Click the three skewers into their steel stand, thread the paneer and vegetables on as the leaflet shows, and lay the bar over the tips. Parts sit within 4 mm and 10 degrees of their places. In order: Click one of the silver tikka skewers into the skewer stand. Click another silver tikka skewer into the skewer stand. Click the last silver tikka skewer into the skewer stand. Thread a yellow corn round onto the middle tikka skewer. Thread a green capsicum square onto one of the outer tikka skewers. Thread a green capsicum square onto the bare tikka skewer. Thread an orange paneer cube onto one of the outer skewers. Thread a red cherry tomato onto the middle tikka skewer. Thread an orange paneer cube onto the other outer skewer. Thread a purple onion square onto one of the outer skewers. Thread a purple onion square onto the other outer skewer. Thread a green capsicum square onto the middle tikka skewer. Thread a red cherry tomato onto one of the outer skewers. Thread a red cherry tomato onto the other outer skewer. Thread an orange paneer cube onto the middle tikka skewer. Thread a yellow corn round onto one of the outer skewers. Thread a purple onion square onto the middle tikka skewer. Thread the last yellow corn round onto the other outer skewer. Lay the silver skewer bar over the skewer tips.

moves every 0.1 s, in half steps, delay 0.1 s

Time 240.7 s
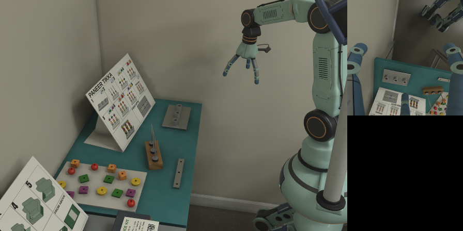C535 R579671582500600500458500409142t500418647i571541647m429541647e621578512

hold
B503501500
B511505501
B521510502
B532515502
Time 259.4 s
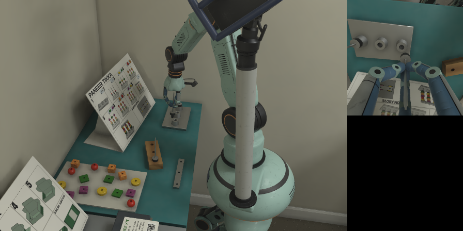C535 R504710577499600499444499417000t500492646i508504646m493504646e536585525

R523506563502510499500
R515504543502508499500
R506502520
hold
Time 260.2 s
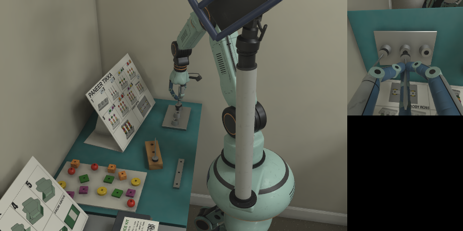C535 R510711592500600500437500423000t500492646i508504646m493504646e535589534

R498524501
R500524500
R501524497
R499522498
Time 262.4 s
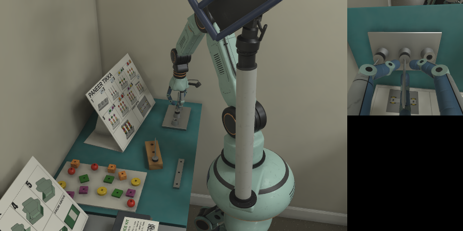C535 R510720592500600500437500423022t500481647i516509646m483510647e533592538

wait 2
R500496500
R500484500
R500468500
R500446500
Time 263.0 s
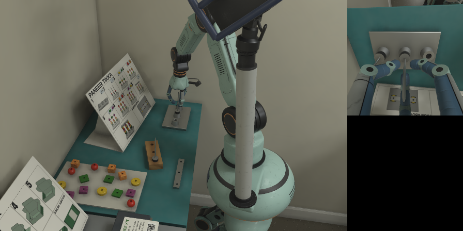C535 R510717592500600500437500423022t500481647i517509646m483509647e533591537

R499424498
R500414493
R498414485
R491436463
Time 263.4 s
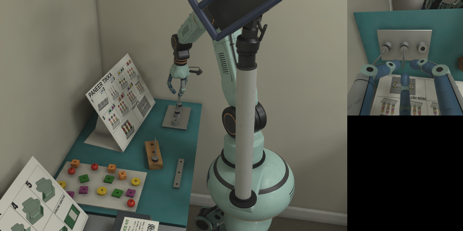C535 R509700591500600500437500423022t500481647i517509646m484510647e538586528

R483464440
R477490418
R473506401
R472512395498500501500
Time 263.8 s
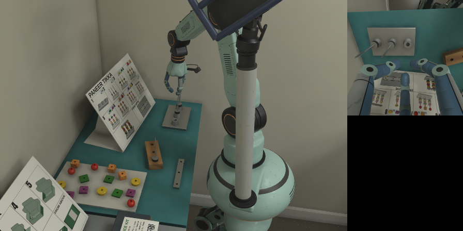C535 R505694576500600501437501423022t500481647i517509646m484510647e542580516

R471514393
R472514392
R472514392
R470512392
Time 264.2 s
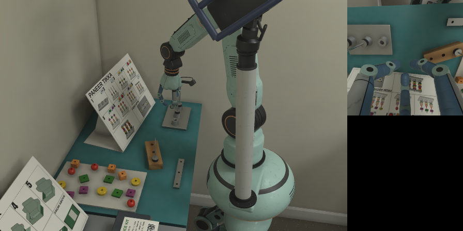C535 R499697552500600501437501423022t500481647i517509646m484510647e546577506

R471510393
R471508393
R471506393
R472504395
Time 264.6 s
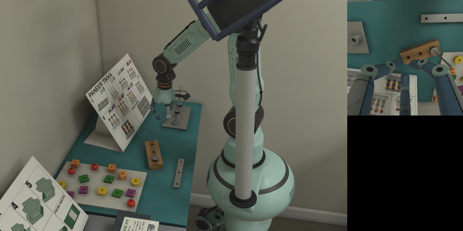C535 R493699529501600501437501423022t500481647i517509646m484510647e550576501

R473504404
R479502421
R485502446
R490502469
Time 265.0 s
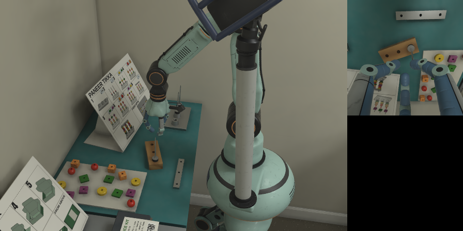C535 R488699510500600501437501422022t500481647i517509646m484510647e550576499

R494500483
R497500492
hold
R500500500
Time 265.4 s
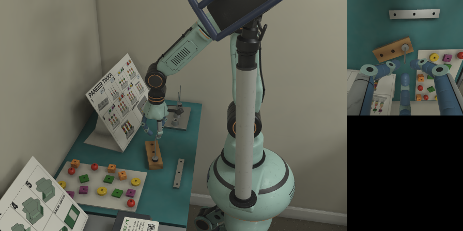C535 R487699506500600501437501422022t500481647i517509646m484510647e549576499

hold
R500502500
R498514501
R498532501
R498550501
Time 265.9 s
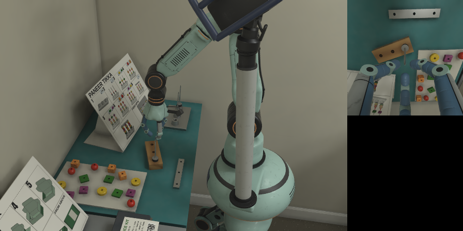C535 R486701506500600500437500422022t500481647i517509646m484510647e548576500

R498562501t500501499
R500568500t500505498i496498498m505497498
R502564499t500504500i496498501m503498500
R500548500t500502499i497499499m503498498
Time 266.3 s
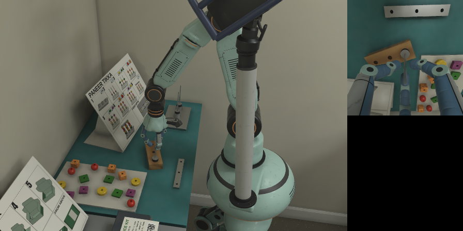C535 R486715506500600500437500423018t500484646i515508645m486508646e536579501

R500530500t500505498i494497497m506496497
R502514499t500501500i499499500m501499500
Rt500503499i496498499m504498499
Rt500503499i495497498m505498498
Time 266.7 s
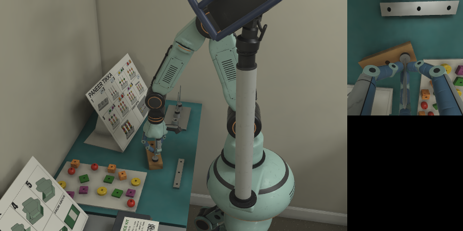C535 R486721506500600500437500422010t500487645i511506645m489506645e529582502

Rt500499500i501500500m500501500
Rt500501500i498499499m502499499
Rt500503499i497498499m503498499
hold
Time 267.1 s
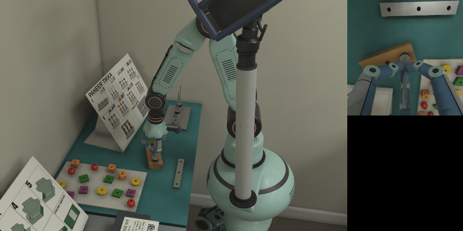C535 R486721506500600500437500422005t500488645i509505644m492505644e529582502

hold
Rt500503499i497498498m503498498
hold
hold
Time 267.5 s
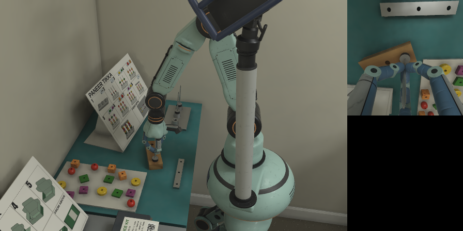C535 R486721506500600500437500422002t500490644i507504644m493504644e529582502

R500494500m503498499
R500486500
R500470500i497498499
R501456502
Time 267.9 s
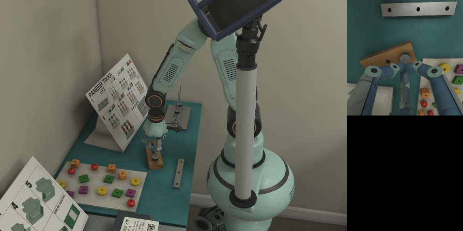C535 R486719506500600500437500422002t500490645i507504644m493504644e531581502

R503456512
R508464528t500503499i496498498
R515474554m504498498
R523482578
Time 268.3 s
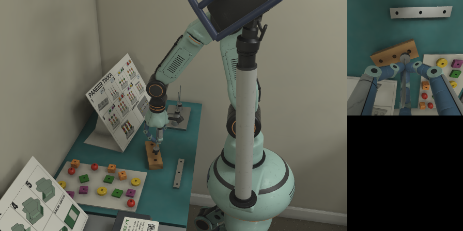C535 R488710511500600500437500422002t500490645i507504644m493504644e540578501

R526490594
R530496600
R529502602
R531504601
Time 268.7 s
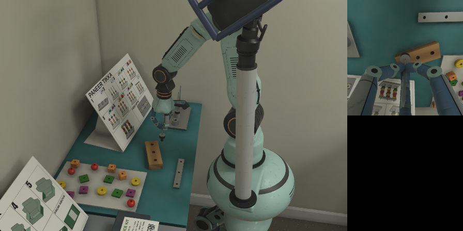C535 R494708531500600499437499423002t500490645i507504644m493504644e543578504

R530506604
R531508601
R529508602
R528508601m503497498
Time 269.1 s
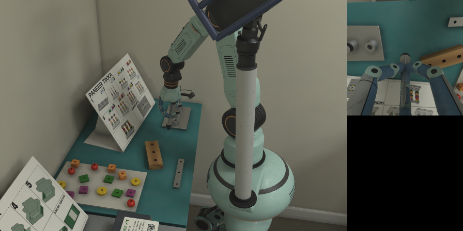C535 R500709553500600499437499423002t500490645i507504644m493504644e540580511

R527508592
R525508581
R519506561
R511504540m504498498
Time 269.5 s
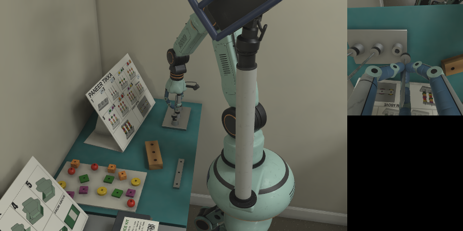C535 R506711572500600499437499423002t500490645i507504644m493504644e537583521

R504502518
hold
hold
hold
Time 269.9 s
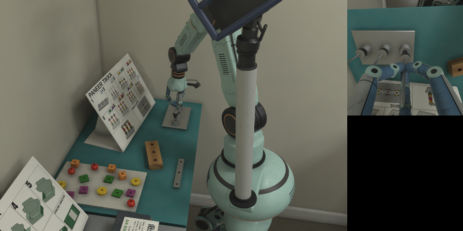C535 R507711576500600500437500423002t500490645i507504644m493504644e537584524

R500510500504500500500
R500520500
R500524500503500501500
R499522503
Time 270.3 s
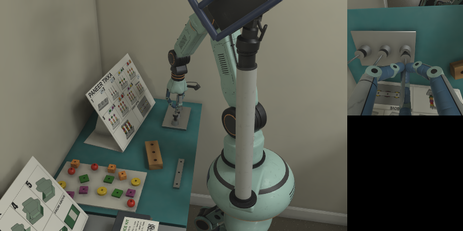C535 R507714576500600502437501423002t500490645i507504644m493504644e536585525

R500522500502500499500
R499522498
R499520498
R502516499
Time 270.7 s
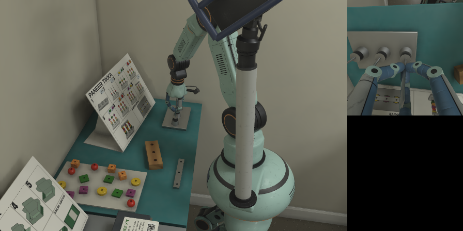C535 R507719576500600503437502422002t500490645i507504644m493504644e534587527

R502512499
Ri497498499
R500498500
R502492499i498498499m503497498
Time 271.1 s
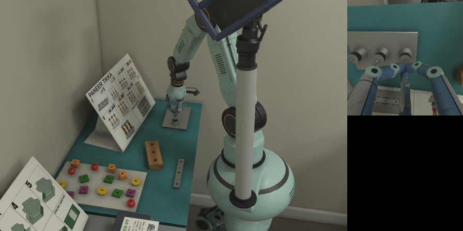C535 R507720576500600503437502422001t500490645i507504644m493504644e533588529

R502492499
Rt500504498
Ri497498498m505496497
hold
Rt500503499i498499499m504497498
R500498500t500501499i499500499m501499499
R500500500t500499500i501501500m499501500
Rt500497500i503501500m497502500
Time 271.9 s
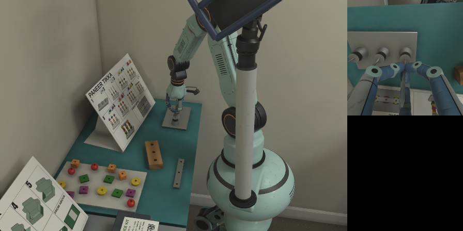C535 R507719576500600503437502422003t500490645i507504644m492505645e533587528

Rt500495500i505502500m496502500
Rt500494501i506503502m494503501
Rt500495501i506504502m494503501
Rm496502501
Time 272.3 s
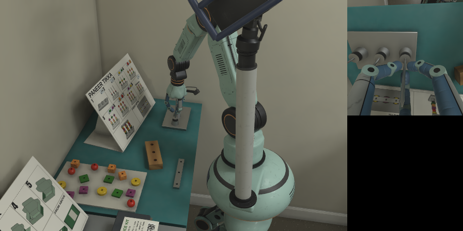C535 R507719576500600503437502422014t500484646i512507645m487507645e533587528

Rt500498501i503502501
Rm499501501
R500496500t500499500
R500486500
R500472500m499500500
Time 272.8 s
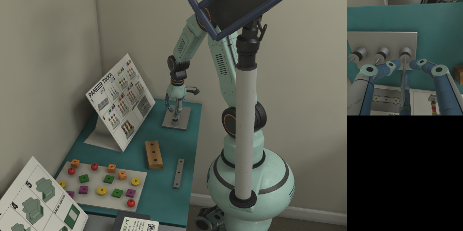C535 R507719576500600503437502422021t500481647i516509646m484509647e533587528

R500448500
R502430499
R499426494
R490430485t500494500i506503500m495503500
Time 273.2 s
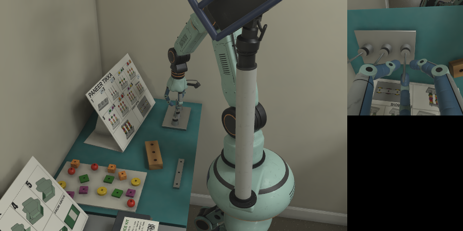C535 R507708576500600503437502422022t500481646i516509646m483509647e538583521

R478450464t500488500i511506500m490506500
R467476443497500499500
R455498424
R448514414
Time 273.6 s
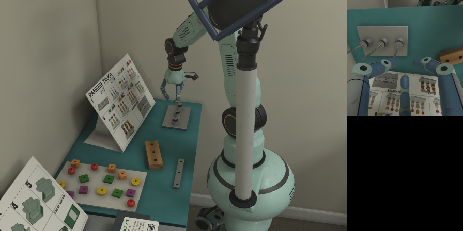C535 R503697568501600503437502423040t500471646i524514646m476514647e542579512

R446524411498500501500
R446526414
R446530411
R446532411
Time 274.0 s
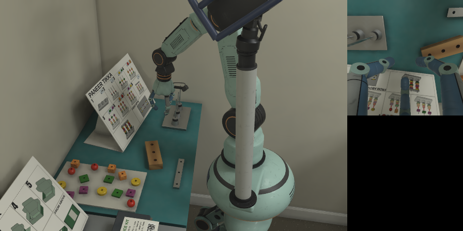C535 R491701549501600503437503423046t500469646i527515646m473515647e541579508

R447534413497500502500
R447534413
R446532411
R447532413
